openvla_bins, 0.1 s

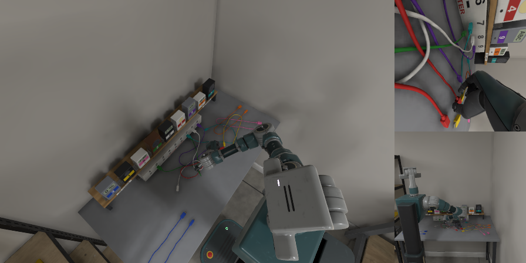R 129 116 1244, 64 16 75, -39 -77 50, 15, tips 15 26 125, 15 68 126, 6 44 74, -10 40 66, -22 39 59. Base. Camera 1119, 0 -55 -83

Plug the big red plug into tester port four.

128 128 128 128 128 128 48 128 128 128 128 129 128 128 128 128 128 128 128 128 128 128 128 128 128
